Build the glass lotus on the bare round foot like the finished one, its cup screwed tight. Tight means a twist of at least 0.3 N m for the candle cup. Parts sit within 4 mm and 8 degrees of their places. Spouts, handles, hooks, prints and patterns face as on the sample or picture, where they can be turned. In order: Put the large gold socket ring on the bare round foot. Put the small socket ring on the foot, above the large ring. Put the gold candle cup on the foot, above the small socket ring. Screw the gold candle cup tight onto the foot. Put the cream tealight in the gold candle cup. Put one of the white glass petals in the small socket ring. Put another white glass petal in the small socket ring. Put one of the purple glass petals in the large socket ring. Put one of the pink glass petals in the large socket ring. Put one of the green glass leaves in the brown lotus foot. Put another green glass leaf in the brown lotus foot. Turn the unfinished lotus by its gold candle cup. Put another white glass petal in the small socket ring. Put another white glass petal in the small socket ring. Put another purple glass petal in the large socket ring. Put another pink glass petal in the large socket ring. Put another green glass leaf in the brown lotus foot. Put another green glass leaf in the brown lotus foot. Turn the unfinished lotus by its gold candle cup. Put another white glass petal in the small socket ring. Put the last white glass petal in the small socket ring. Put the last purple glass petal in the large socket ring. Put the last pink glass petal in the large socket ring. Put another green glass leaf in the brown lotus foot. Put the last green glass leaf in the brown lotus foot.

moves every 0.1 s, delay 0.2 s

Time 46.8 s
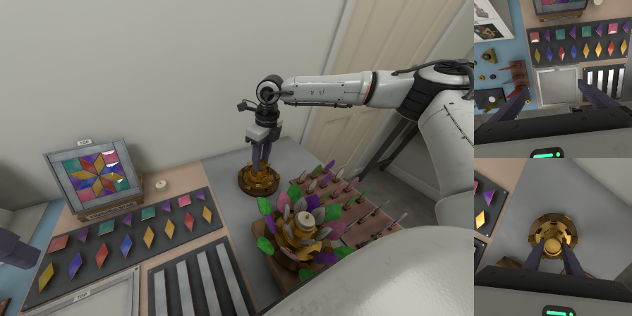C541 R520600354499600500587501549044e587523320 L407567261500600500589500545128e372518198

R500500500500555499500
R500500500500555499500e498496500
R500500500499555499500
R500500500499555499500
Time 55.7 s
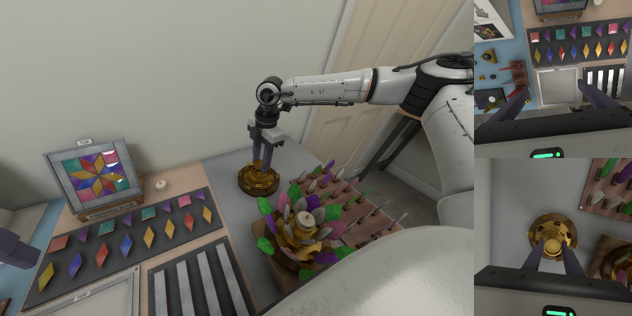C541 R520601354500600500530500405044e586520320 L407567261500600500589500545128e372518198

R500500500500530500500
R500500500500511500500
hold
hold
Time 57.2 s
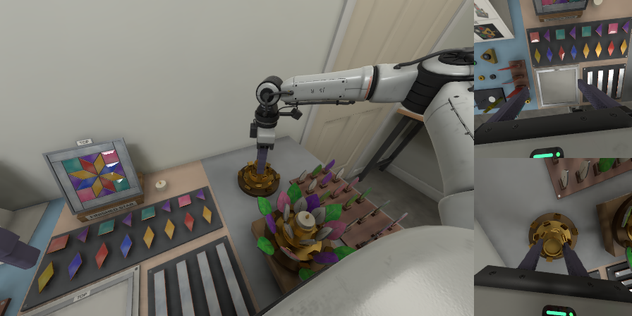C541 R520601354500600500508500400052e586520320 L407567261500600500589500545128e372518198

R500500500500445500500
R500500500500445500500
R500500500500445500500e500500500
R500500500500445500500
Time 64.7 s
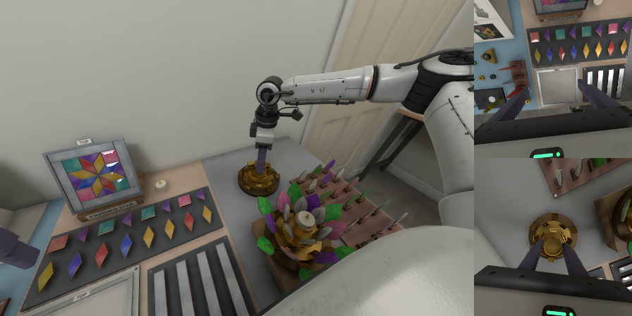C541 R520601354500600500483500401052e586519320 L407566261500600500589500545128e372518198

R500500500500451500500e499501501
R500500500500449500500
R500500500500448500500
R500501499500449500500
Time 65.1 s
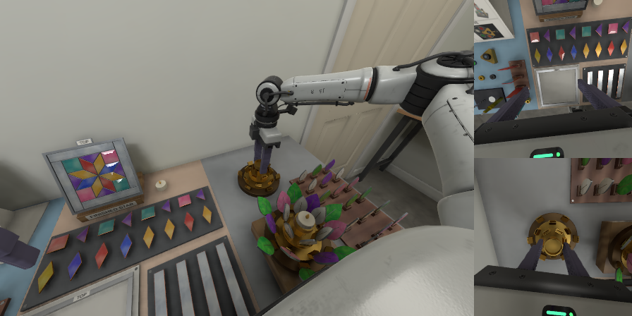C541 R520601354500600500542500409052e586521320 L407567261500600500589500545128e372518198

R500500500500449500500e501502500
R500500500500448500500
R500500500500448501500
R500500500500449501500e502500499
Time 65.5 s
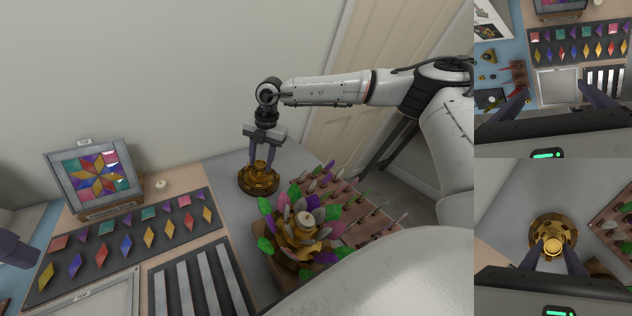C541 R520601354500600499593499464052e586522321 L407567261500600500589500545128e372518198

R500500500500449500500
R500499500500449500500
R500500500500449500500
R500500500500449501500
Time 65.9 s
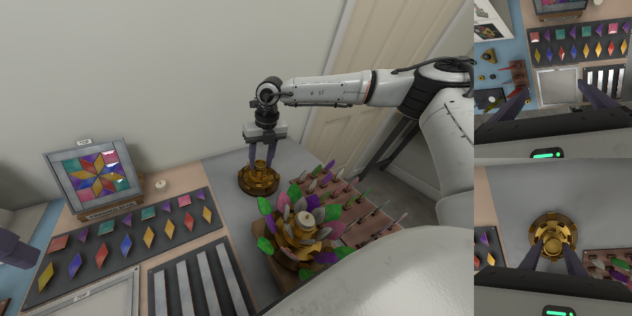C541 R520601354500600499588500548052e586523321 L407567261500600500589500545128e372518198

R500501500500448501500
R500500500500448500500e500500500
R500500500500449500500
R500500500500449500500
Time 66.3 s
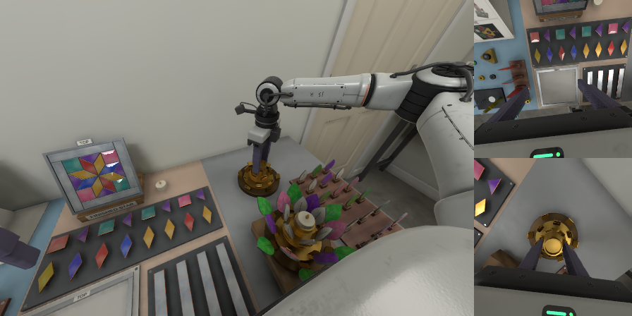C541 R520601354500600500538501593052e587524321 L407567261500600500589500545128e372518198

R501500500500449500500
R500500500500448501500
R499500500500448501500e500500500
R500500500500449500500
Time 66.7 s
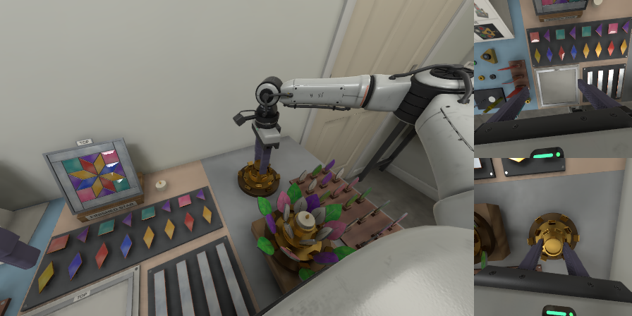C541 R520601354500600500463500593052e587526321 L407567261500600500589500545128e372518198

R500500500500449500500
R500500500500449500500
R500500500500449500500e500500500
R500500500500448500500
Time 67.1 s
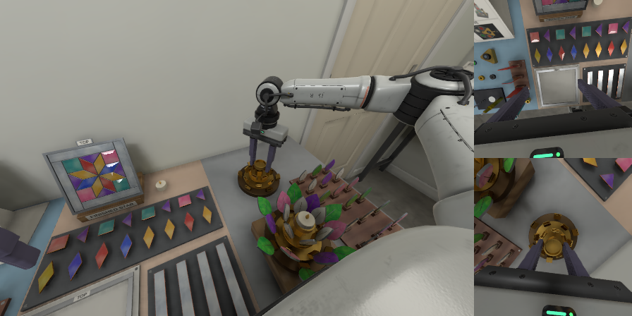C541 R520601354500600499409500541052e587527321 L407567261500600500589500545128e372518198

R500500500500448500500
R500500500500449500500
R500500500500449500500
R500500500500452500500e500500500
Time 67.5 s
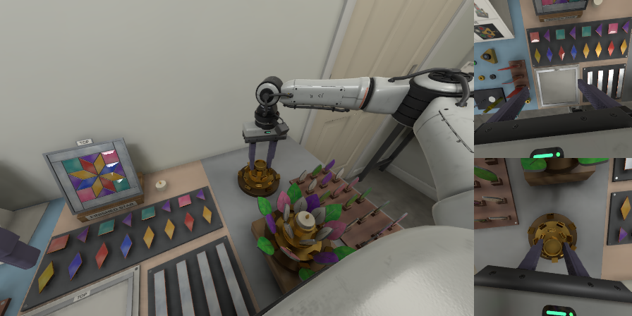C541 R520601354500600499406500465052e587528321 L407567261500600500589500545128e372518198

R500500500500470500500
hold
R500501500500498500500
R500501500500500500488
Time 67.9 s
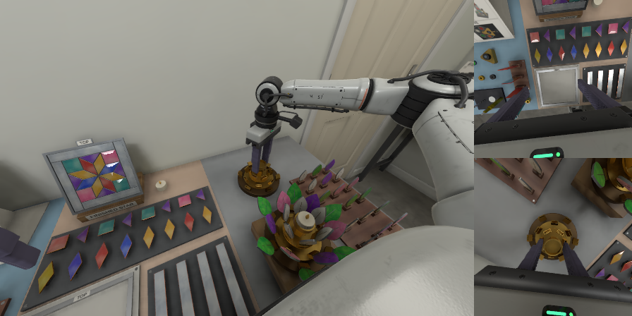C541 R520601354500600500439500421052e587528321 L407567261500600500589500545128e372518198

R500500500
hold
hold
hold
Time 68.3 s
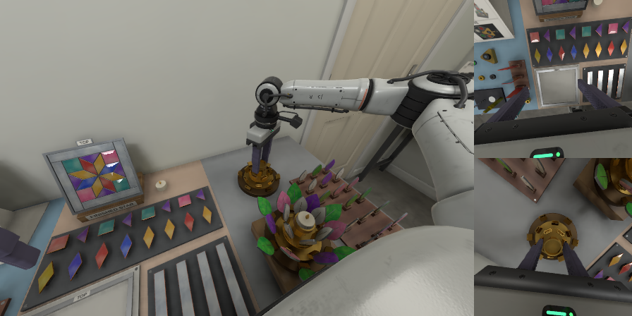C541 R520601354500600500439500421046e587528321 L407567261500600500589500545128e372518198

hold
R500500500500503501494
R500500500500521500500
R500500500500541500500
R500500500500550500500e499497500
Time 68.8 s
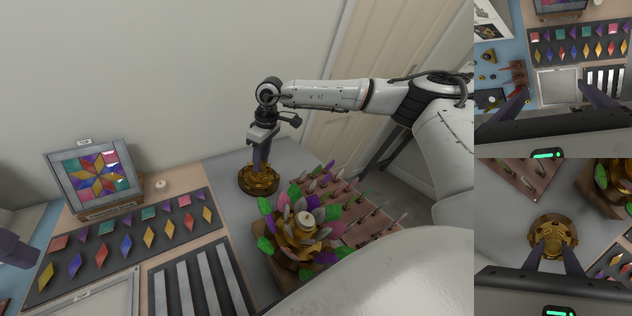C541 R520601354500600500434500424044e587528321 L407567261500600500589500545128e372518198

R500500500500551500500
R500500500500551500500
R500500500500552500500
R500500500500552500500e499496500
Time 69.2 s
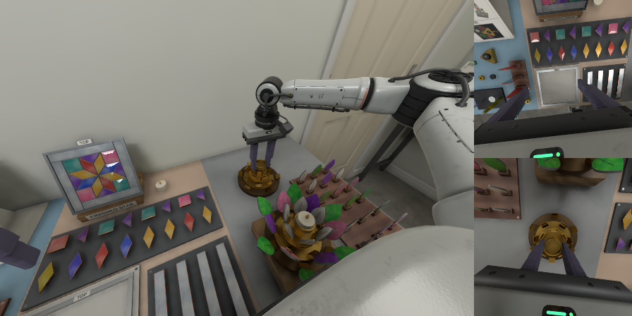C541 R520601354500600500401500488044e587527321 L407567261500600500589500545128e372518198

R500500500500551500500
R500500500500551500500
R500500500500552500500
R500500500500552500500e498495500
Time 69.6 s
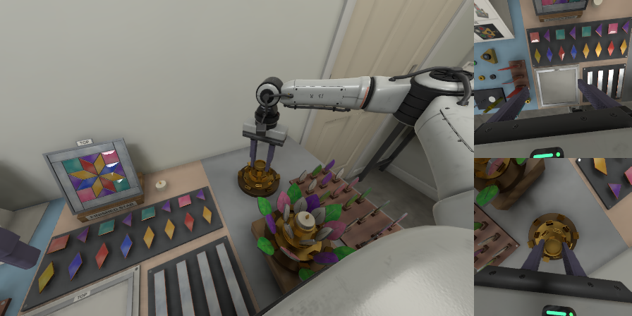C541 R520602354500600500420500561044e587526321 L407567261500600500589500545128e372518198

R500500500499551500500
R500500500499551500500
R500500500499551500500
R500500500499552500500
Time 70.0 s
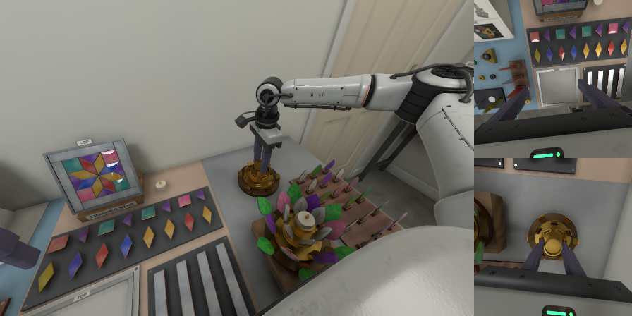C541 R520601354500600500485500599044e587525321 L407567261500600500589500545128e372518198

R500500500499552500500e498495500
R500500500499551500500
R500500500499551500500
R500500499499552500500
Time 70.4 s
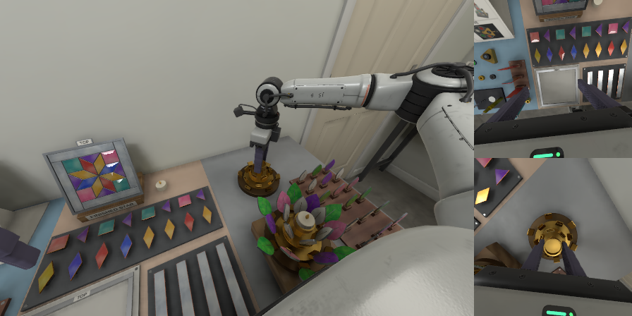C541 R520601354500600500559500581044e587524321 L407567261500600500589500545128e372518198

R500500499499552500500
R500500499499551500500
R500500500499551500500e500495499
R500500500500552500500
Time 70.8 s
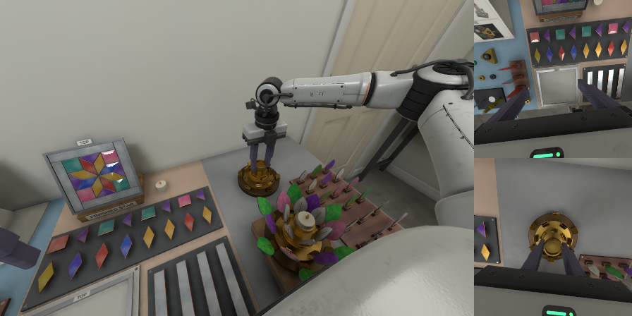C541 R520601354500600500599500517044e586523320 L407567261500600500589500545128e372518198

R500500500500552500500
R500500499500551500500
R500500499500551500500e499495499
R500500500500551500500
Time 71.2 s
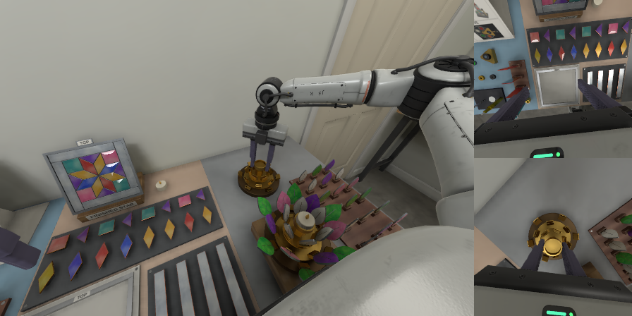C541 R520602354500600500582500443044e586522320 L407567261500600500589500545128e372518198

R500500500500551500500
R500500500500552500500
R500500500500548500500
R500500500500530500500
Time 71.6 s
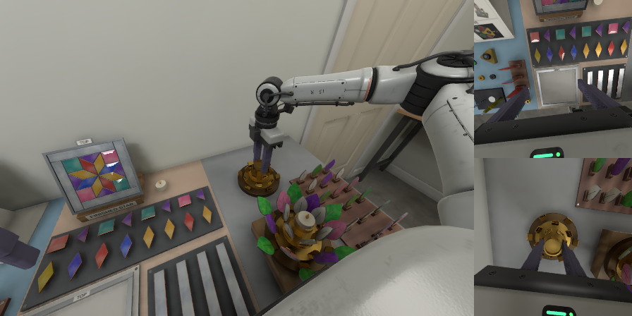C541 R520601354500600500520500402044e586520320 L407566261500600500589500545128e372518198

hold
hold
R500500500500500500500
hold
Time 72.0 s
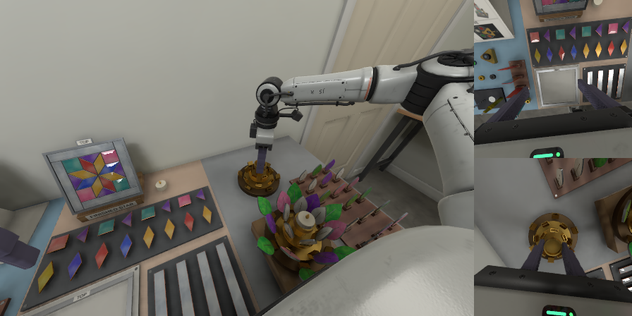C541 R520601354500600500483500401044e586520320 L407566261500600500589500545128e372518198

R500500500500500500510
R500500500500500500508
hold
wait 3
R500500500500496500500
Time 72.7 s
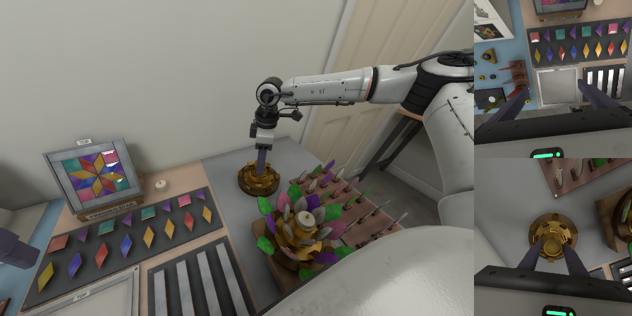C541 R520601354500600500483500401052e586520320 L407566261500600500589500545128e372518198

R500500500500478500500e499498500
R500500500500458500500
R499499500500448500500
R500500500500446500500
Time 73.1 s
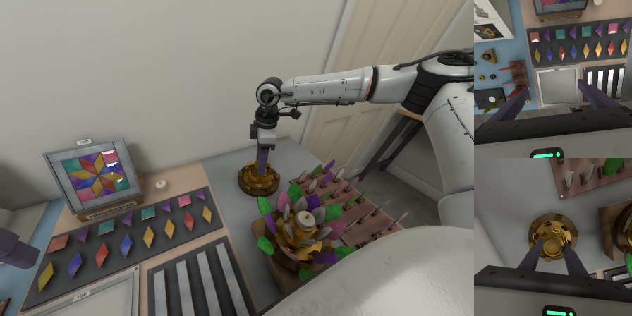C541 R520601354500600500516500401052e586520320 L407566261500600500589500545128e372518198

R501501500500446500500
R500500500500446500500e501501500
R500500500500445500500
R500500500500445500500
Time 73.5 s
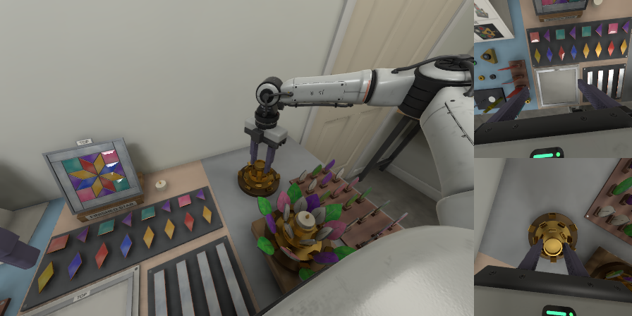C541 R520601354500600500588500452052e586522320 L407567261500600500589500545128e372518198

R500500500500446500500
R500500500500446501500e500500500
R500500500500446501500
R500500500500446500500
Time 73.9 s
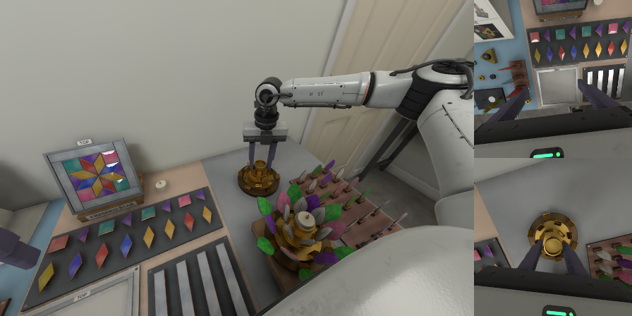C541 R520602354500600500595500531052e586523321 L407567261500600500589500545128e372518198

R500500500500446500500
R500500500500446500500
R500500500500446501500
R500500500500446501500e500500500
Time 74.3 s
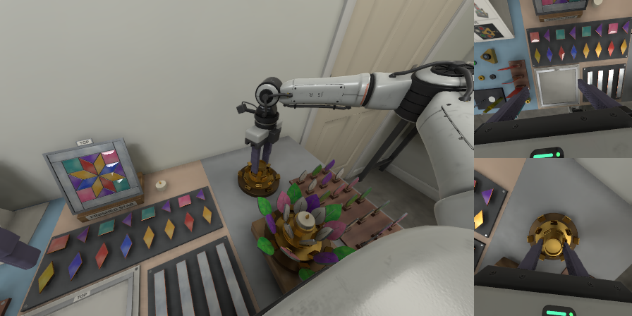C541 R520602354500600500552500586052e586525321 L407567261500600500589500545128e372518198

R501500500500446500500
R500499500500446500500
R500500500500446500500
R500500500500446500500
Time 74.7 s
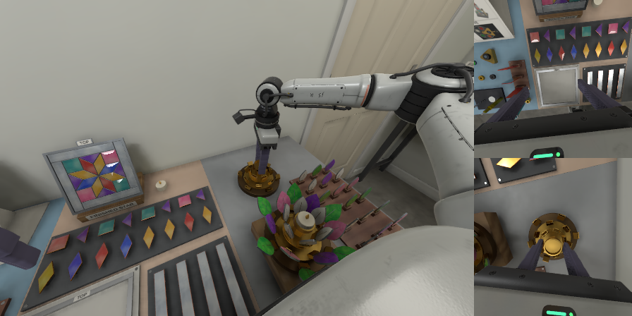C541 R520601354500600500473500596052e587525321 L407567261500600500589500545128e372518198

R500500500500446500500e500500500
R500500500500446500500
R499500500500446500500
R500501500500446500500
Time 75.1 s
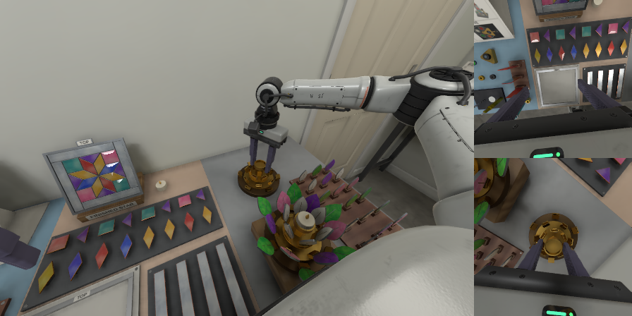C541 R520601354500600500412500547052e587526321 L407567261500600500589500545128e372518198

R500500500500446500500e500501500
R500500500500446500500
R500500500500445500500
R500500500500449500500
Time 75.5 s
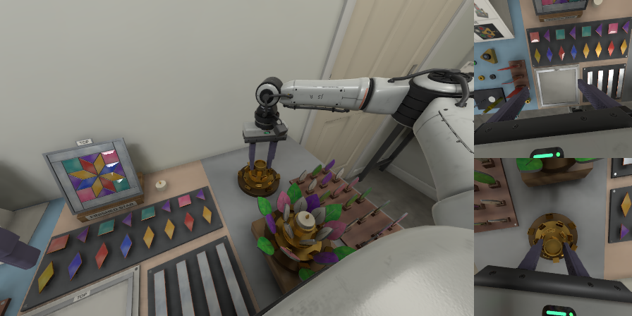C541 R520601354500600500405500468052e587527321 L407567261500600500589500545128e372518198

R500500500500469500500
R500500500500489500500e499496500
hold
R500500500500500500488
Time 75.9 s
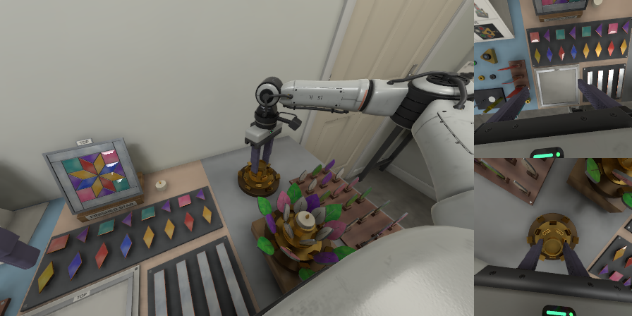C541 R520601354500600500432500427052e587528321 L407567261500600500589500545128e372518198

R500500500
hold
hold
hold
hold
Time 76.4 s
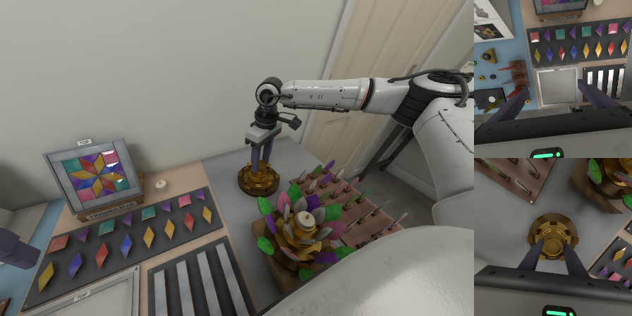C541 R520601354500600500431500427044e587527321 L407567261500600500589500545128e372518198

R500500500500504500494
R500500500500523500500
R500500500500543500500
R500500500500552500500
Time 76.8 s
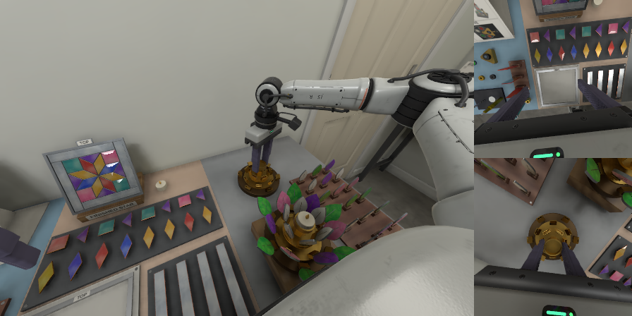C541 R520602354500600500422500438044e587527321 L407567261500600500589500545128e372518198

R500500500500554500500
R500500500500554500500e499497500
R500500500500554500500
R500500500500554500500
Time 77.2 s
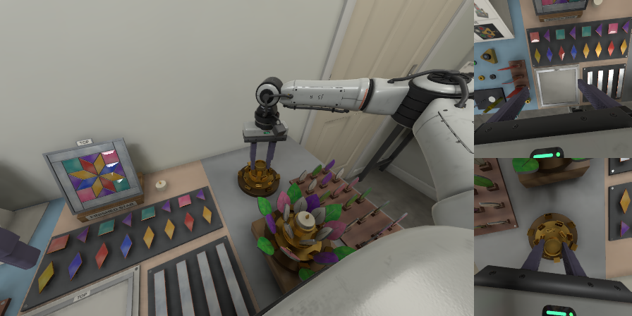C541 R520602354500600500401500512044e587527321 L407567261500600500589500545128e372518198

R500500500500554500500e499497500
R500500500500554500500
R500500500500554500500
R500500500500554500500e499497500
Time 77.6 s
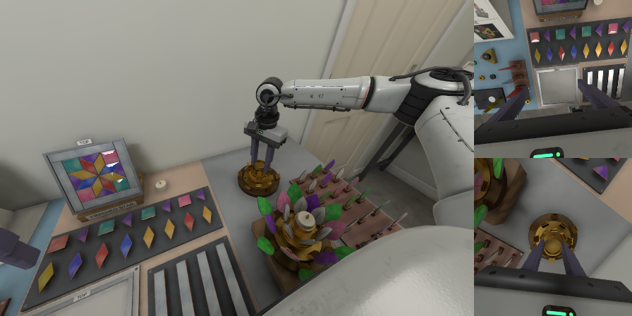C541 R520602354500600500449500586044e587526321 L407567261500600500589500545128e372518198

R500500500499554500500
R500500500499554500500
R500500500499555500500e498495500
R500500500499555500500
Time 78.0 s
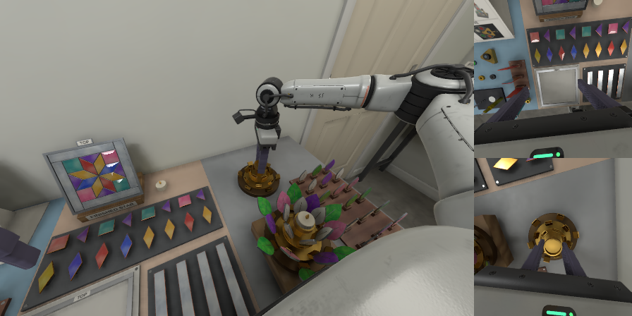C541 R520602354500600500517500599044e587525321 L407567261500600500589500545128e372518198

R500500500499552500500
R500500500499541500500
R500500500499530500500
R500500500499524500500
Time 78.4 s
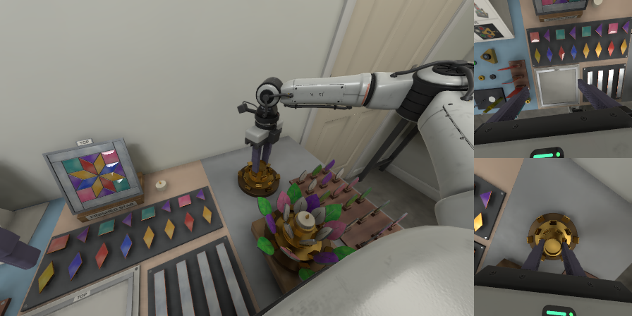C541 R520602354500600500579500561044e586524321 L407567261500600500589500545128e372518198

R500500500500521500500
R500500500500513500500
R500500500500505500500
hold
